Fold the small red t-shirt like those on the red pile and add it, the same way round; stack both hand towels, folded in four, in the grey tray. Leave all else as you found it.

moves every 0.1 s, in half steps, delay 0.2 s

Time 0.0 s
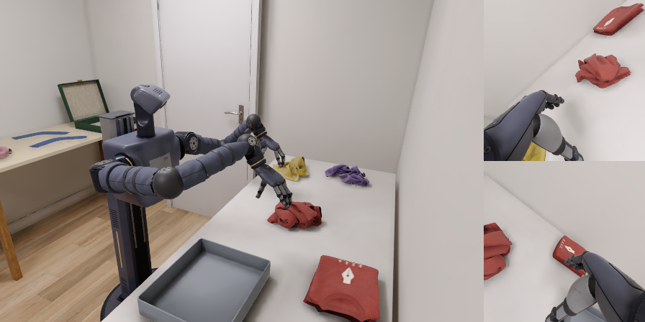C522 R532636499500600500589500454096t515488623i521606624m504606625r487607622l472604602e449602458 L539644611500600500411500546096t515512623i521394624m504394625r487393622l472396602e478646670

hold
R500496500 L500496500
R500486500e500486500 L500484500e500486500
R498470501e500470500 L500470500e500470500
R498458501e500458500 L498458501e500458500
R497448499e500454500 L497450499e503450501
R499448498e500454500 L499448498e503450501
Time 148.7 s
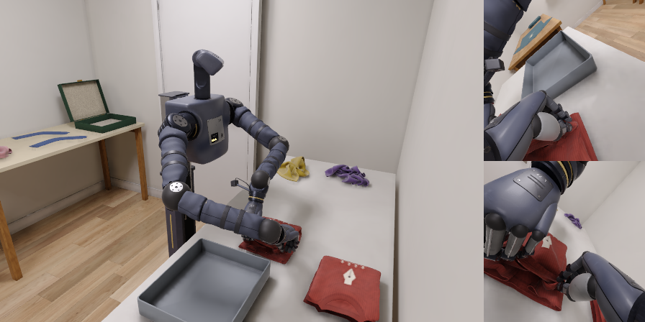C522 R541676482513597522552475582000t515543624i522555627m503551625r487548622l472550609e452619471 L509676499502600505538495592000t515460625i521447626m503450625r487452622l472450610e546617593

R499502496496500501500t500480501i498514499m501513500r501512500 L497502499494500502500t500518500i499484500m501485500
R498502494t500483501i499514499m501514500r501508499l501507499 L497500497494500502500t500517501i499486499m500489500r501490499l501493499
R498500494498500501500t500493500i499509499m500510500r501505499l501505499 L497500497494500502500t500507500i500495499m500496500l501496499
R499500496t500499500 L497502497494500502500t500501500m500499500
R498500494498500501500 L496500495493500503500
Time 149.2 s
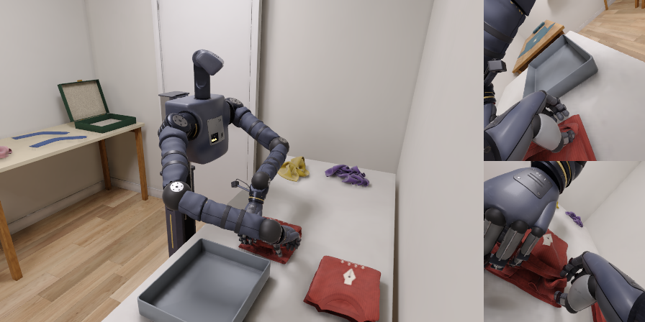C522 R541677481513597520552477582033t515524624i521572625m504571625r488567622l472569609e452619471 L508677498500600500538500592032t515477624i521430625m504430625r487431621l472431609e547619594

R495500493497500503500i500499500 L496500495493500503500
R495500493m500499500 L496500495494500502500
R497500493498500501500i501498501m500498500 L495500493494500502500
R495498491498500501500i501497501m500496500 L495498491493500503500
R493496488496500501500 L494498490493500503500
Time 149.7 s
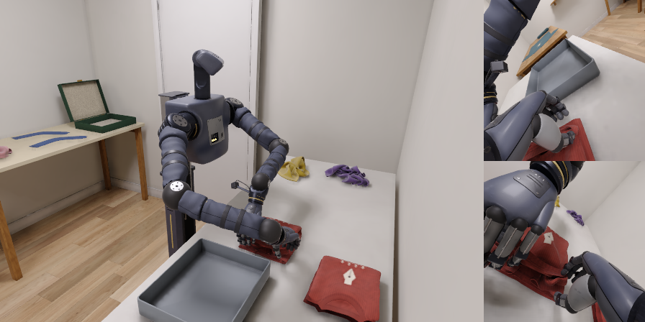C522 R540677479511598518552479583034t515524624i521573625m504573625r488569622l473572609e452619470 L507677497498600494538507592030t515476624i521431625m504431625r487430621l473428609e546621595

R492492484i500497500m500497500 L495494487491500504500
R491488482498500501500 L492492486491500504500
R492484484499500503500 L493488488491500504500
R492478486497502503500 L495482493493498503500
R493460492493510505500 L500462504500490500500
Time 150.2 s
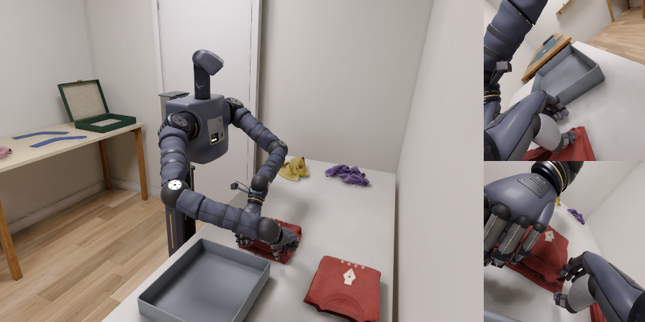C522 R538675475510598516553481583030t515524624i521569625m504569625r488569622l473572609e451617469 L505675493494599486538515591030t515476624i521431625m504431625r487430621l473428609e546623596

R494440496491518505500 L504442516507482497500
R492428501491522505500 L506430526510478498500
R490428502492524507500e464458484 L509432533510476498500
R488446502494526507500e463460487 L513450538507476497500
R487464501497526503500 L515470539506476500500
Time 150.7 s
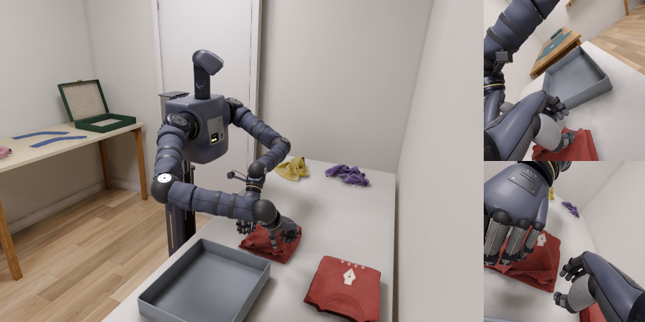C522 R536660473506600507566490575030t515524624i521569625m504569625r488569622l473572609e443608466 L507661498497599490523510597030t515476624i521431625m504431625r487430621l473428609e550617597

R484474502499526503500 L519482542504476500500e523490525
R480476504499526503500 L519484548504478500500
R474478506499526503500 L521486554504478500500
R471480507499526503500 L524488557504478500500
R468482510499526503500 L528490562504476500500
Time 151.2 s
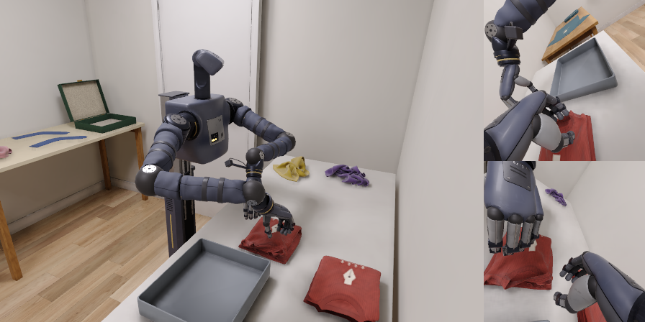C522 R531652474505600504582494556030t515524624i521569625m504569625r488569622l473572609e432602464 L511655510499600493502507600030t515476624i521431625m504431625r487430621l473428609e556615605

R464484512499526503500 L530490566504476500500
R459486511500526504500 L531492569504478500500
R458488512500526504500 L533492573504478500500
R455490516497526503500 L537494578504478500500e525492563
R451494517497528503500 L540496581504476500500
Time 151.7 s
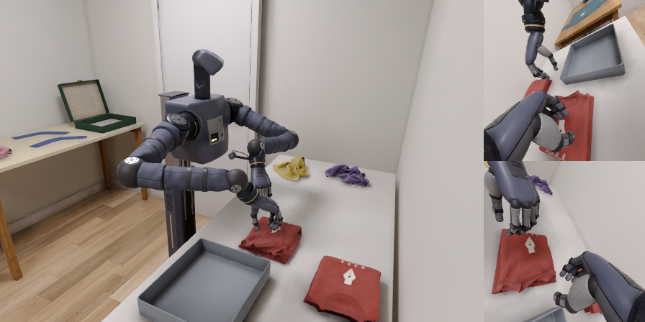C522 R521648477503600502594497535030t515524624i521569625m504569625r488569622l473572609e419596465 L520652528500600497480503598030t515476624i521431625m504431625r487430621l473428609e562616619

R449496518500528504500 L542498587504476500500
R451496517500524504500 L539498584504480500500
R468498512501514502500 L525498553504488499500
R489500504500506500500 L509500518
hold
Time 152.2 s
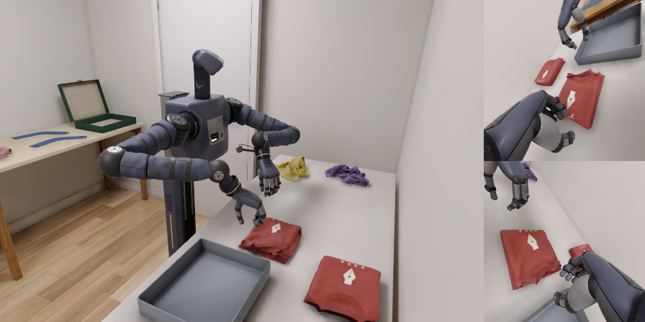C522 R509646481500600500599500514030t515524624i521569625m504569625r488569622l473572609e406589468 L529651549500600499462501592030t515476624i521431625m504431625r487430621l473428609e567615637

hold
hold
R501498502
R501498502 L499500503
R501498502 L501500502
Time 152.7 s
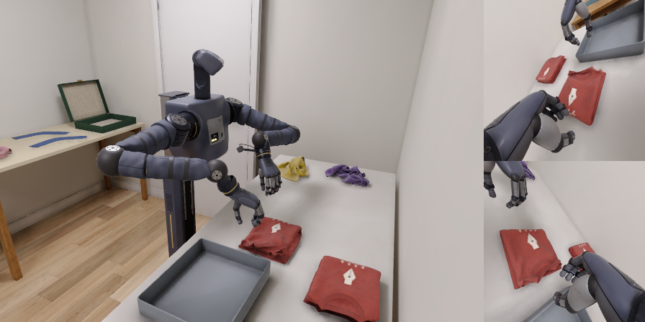C522 R508647481500600500599500513030t515524624i521569625m504569625r488569622l473572609e406589468 L529651549500600500462500592030t515476624i521431625m504431625r487430621l473428609e567615637

hold
hold
hold
R499516526501506497500t500492500i500508500m500508500r500508500l500507500 L495516487497492499500t500508500i500492500m500492500r500492500l500492500
R500534549500512494500 L492534473495484498500
R499544558499514492500l500506500 L490542468494480496500t500506500
